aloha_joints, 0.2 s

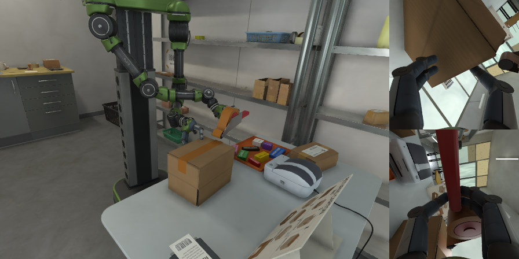R joints -62 29 60 -43 -60 67, 564 308 276, 99 15 0, 1 -6 100, 15, tips 0 -16 145, 12 17 146, -12 17 145. L joints -35 -14 92 -108 -50 -29, 535 54 177, 88 -24 -41, 46 60 65, 60, tips 0 39 145, 12 -38 147, -12 -38 147. Torso joints 658. Base. Camera 1349 -533 666, -75 54 -39, 57 82 4
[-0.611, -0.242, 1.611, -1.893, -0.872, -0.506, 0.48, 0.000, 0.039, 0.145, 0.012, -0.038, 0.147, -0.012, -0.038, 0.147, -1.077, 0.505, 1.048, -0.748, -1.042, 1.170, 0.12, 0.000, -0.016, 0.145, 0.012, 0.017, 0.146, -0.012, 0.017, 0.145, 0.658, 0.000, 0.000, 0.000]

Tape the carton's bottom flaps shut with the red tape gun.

[-0.604, -0.242, 1.606, -1.872, -0.862, -0.512, 0.36, 0.000, 0.030, 0.145, 0.012, -0.038, 0.147, -0.012, -0.038, 0.147, -1.076, 0.506, 1.046, -0.757, -1.056, 1.154, 0.01, 0.000, 0.014, 0.129, 0.012, -0.007, 0.135, -0.012, -0.007, 0.134, 0.658, 0.000, 0.000, 0.000]
